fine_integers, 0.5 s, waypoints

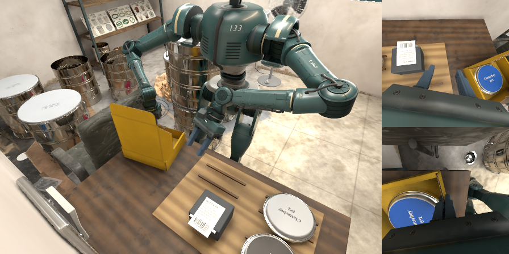R 336 -241 47, -2 -1 -100, -97 -24 2, 3. L 464 114 220, 59 -19 -79, -33 -94 -2, 51. Base. Camera 866 411 763, -59 -46 -66, -59 81 -3
33616,-24071,4706,24521,-19284,-102,254,46407,11432,22017,28425,-4935,9868,5138,0,0,0

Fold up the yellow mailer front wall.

33132,-19607,4771,23675,-20296,-124,0,47106,10511,22045,27909,-6302,9721,5138,-2,1,0
